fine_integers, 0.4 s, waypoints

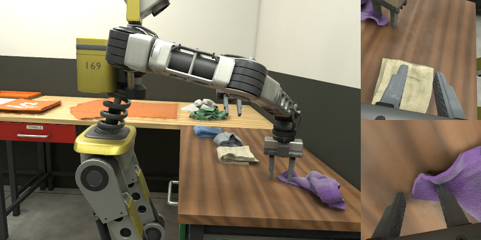R 520 -106 817, 4 -1 -100, 95 -31 4, 45. L 396 107 975, 0 -71 -71, -100 -1 0, 36. Base. Camera 173 -966 1184, 2 97 -22, 100 -1 5
52016,-10589,81728,25096,18293,399,4463,39616,10665,97535,17644,-17555,7331,3597,0,0,0

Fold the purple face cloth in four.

52281,-10725,81519,24994,18216,569,3238,39634,10652,97503,17650,-17556,7315,3597,-5,2,1
